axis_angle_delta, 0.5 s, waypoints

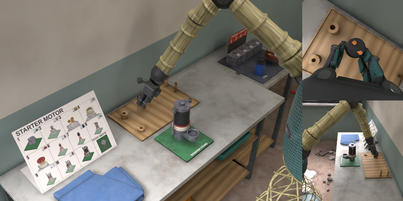R 813 -407 94, 35 -20 -92, -49 -87 1, 47. Camera 689 1177 1358, 4 -78 -62, -100 -5 0

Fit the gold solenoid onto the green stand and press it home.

position: -4.2 3.8 11.0; rotation: 0.02 -0.01 1.00 6.9; gripper: 3.4
